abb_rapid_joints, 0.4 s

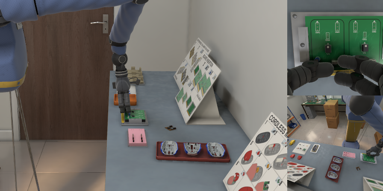R joints 100 -4 -126 103 -59 -4 -65, 631 138 811, 13 -8 -99, -19 -98 5, 3, tips 0 -14 159, 15 13 161, -15 9 159. Torso joints 742. Base. Camera 327 -2058 1554, 17 94 -29, 99 -17 2
MoveAbsJ [100.3,-3.6,-125.8,103.4,-58.7,-4.1,-64.7], vmax, fine, tool0;
g_MoveTo 2.7;
Set_thumb [0.0,-13.9,158.8];
Set_index [15.2,13.2,160.6];
Set_middle [-15.2,9.5,159.2];
Set_torso [741.8];
Set_base [0.0,0.0,0.0];

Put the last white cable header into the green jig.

MoveAbsJ [100.4,-3.5,-126.0,103.7,-58.3,-4.3,-66.1], vmax, fine, tool0;
g_MoveTo 2.1;
Set_thumb [0.0,-14.8,158.8];
Set_index [15.2,12.2,160.6];
Set_middle [-15.2,10.1,159.1];
